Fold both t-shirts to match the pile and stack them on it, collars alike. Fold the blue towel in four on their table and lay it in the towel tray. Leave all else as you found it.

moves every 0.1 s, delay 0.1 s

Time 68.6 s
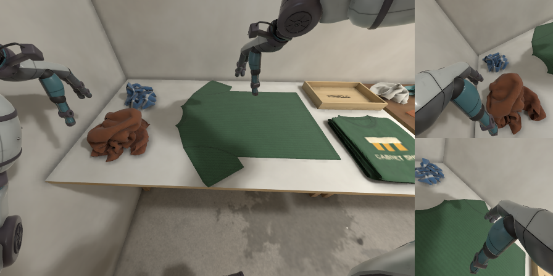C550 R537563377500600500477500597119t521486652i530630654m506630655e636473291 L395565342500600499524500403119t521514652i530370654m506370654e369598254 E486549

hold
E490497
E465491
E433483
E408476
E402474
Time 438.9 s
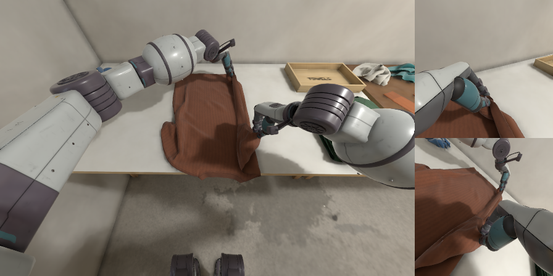C555 R547602332503600502474499597000t520545653i530562655m508561654e652579256 L530603436547588503494507400000t523455654i531436655m505439654e421558326 E500555

R491489503499496494500
R490489502499496494500
R489489502499496494500
R489490503498496494500
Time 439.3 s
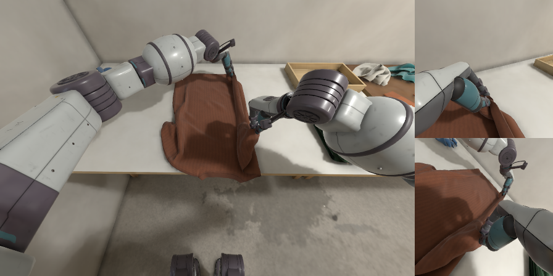C555 R544598333511599501469502595000t520545653i530562655m508561654e647580265 L530603436547588503494507400000t523455654i531436655m505439654e421558326 E500555

R488491503498496494500
R487493503499496494500
R486494502499496494500
R486494502499496494500
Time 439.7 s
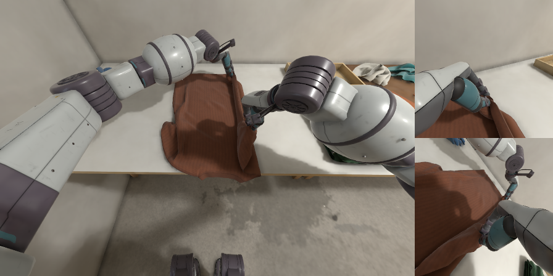C555 R539595335520598500464507593000t520545653i530562655m508561654e639581276 L530603436547588503494507400000t523455654i531436655m505439654e421558326 E500555

R487495501499496495500e485497521
R489497501499497496500
R492499501499498497500
R494500500
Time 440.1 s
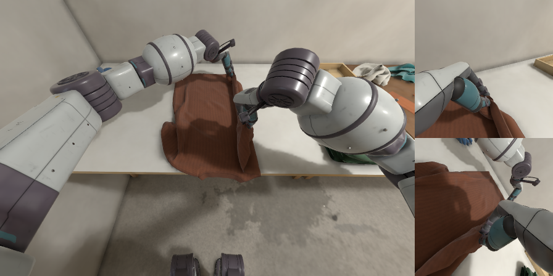C555 R535593335525597500460510591000t520545653i530562655m508561654e635581282 L530603436547588503494507400000t523455654i531436655m505439654e421558326 E500555

hold
R500500500
hold
hold
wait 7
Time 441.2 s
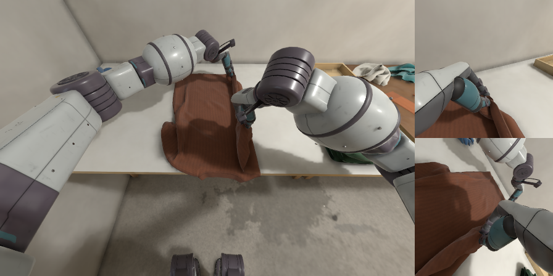C555 R534593335526597500460511591000t520545653i530562655m508561654e633581284 L530603436547588503494507400000t523455654i531436655m505439654e421558326 E500555

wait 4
Re504492502
Re509480503
Re512472504
Re512472503
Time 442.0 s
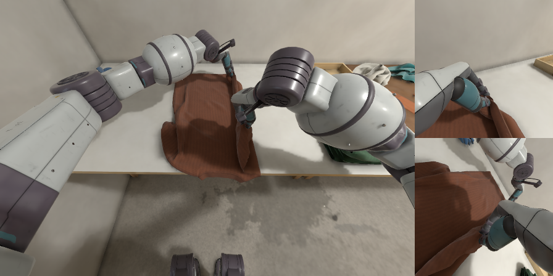C555 R534593335526597500460511591000t520545653i530562655m508561654e636574285 L530603436547588503494507400000t523455654i531436655m505439654e421558326 E500555

R500500500e511471503
Re510470503
Re509470503
Re509472502
